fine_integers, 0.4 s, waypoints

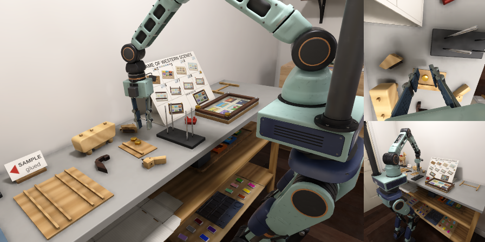R 556 206 74, -1 0 -100, -93 -37 1, 34. Base. Camera -167 747 477, 63 -66 -41, -74 -66 -6
55552,20570,7384,25921,-17648,-100,3351,0,0,0

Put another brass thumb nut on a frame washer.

54399,25562,5590,28562,-13034,-96,3351,1,13,0
